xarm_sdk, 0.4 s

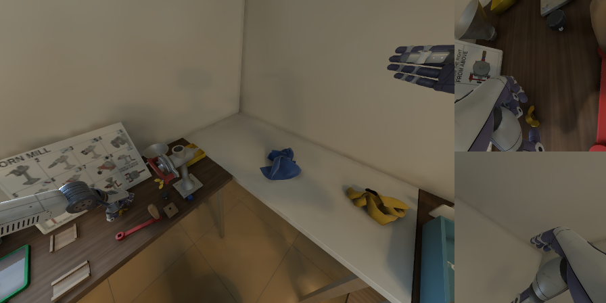R 483 -368 572, 64 77 -2, 77 -64 -4, 96, tips 15 -12 123, 21 106 124, 4 106 125, -13 107 122, -28 104 102. L 473 429 16, -14 17 -98, -95 26 18, 30, tips 16 -16 107, 16 -78 108, 6 -44 74, -10 -40 66, -21 -39 59. Head -2 40. Camera 135 -2 620, 77 -2 -64, -3 -100 0
right.set_servo_cartesian([483.0, -367.7, 572.1, -114.3, -87.2, -15.4])
right.set_gripper_position(850)
right.move_thumb(14.9, -12.0, 123.1)
right.move_index(21.1, 105.6, 124.2)
right.move_middle(3.9, 106.3, 125.3)
right.move_ring(-12.5, 106.7, 121.6)
right.move_little(-28.1, 104.4, 102.2)
left.set_servo_cartesian([473.3, 429.0, 16.1, 169.6, 7.3, -106.4])
left.set_gripper_position(268)
left.move_thumb(15.6, -15.8, 107.0)
left.move_index(15.8, -78.2, 107.8)
left.move_middle(6.4, -43.9, 74.5)
left.move_ring(-9.7, -40.0, 65.9)
left.move_little(-21.4, -39.2, 59.3)
head.move(-1.6, 40.1)

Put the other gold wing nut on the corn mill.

right.set_servo_cartesian([483.2, -367.7, 571.8, -114.2, -87.2, -15.6])
left.set_servo_cartesian([473.1, 430.3, 2.1, 169.7, 7.4, -106.5])
left.set_gripper_position(272)
left.move_thumb(15.3, -15.4, 106.9)
left.move_index(15.5, -78.2, 107.7)
left.move_middle(6.4, -43.9, 74.6)
left.move_ring(-9.7, -39.9, 65.9)
left.move_little(-21.2, -39.2, 59.4)
